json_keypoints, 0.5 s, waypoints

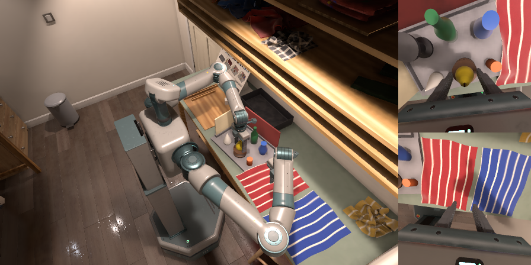R 415 -420 187, 0 0 -100, -2 -100 0, 49. L 448 -55 86, 0 0 -100, -3 -100 0, 74. Base. Camera -90 -838 1318, 23 62 -75, 88 -46 -11
{"right": {"points": [415.2, -420.4, 306.6, 416.1, -385.6, 186.6, 414.4, -454.9, 186.5]}, "left": {"points": [448.1, -54.8, 205.6, 447.0, -101.7, 85.6, 449.4, -7.9, 85.6]}, "base": [0.0, 0.0, 0.000]}

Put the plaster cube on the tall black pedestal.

{"right": {"points": [415.1, -420.6, 306.5, 416.0, -385.8, 186.5, 414.3, -455.1, 186.5]}, "left": {"points": [447.9, -54.6, 223.3, 446.9, -102.2, 103.3, 449.4, -7.3, 103.2]}}
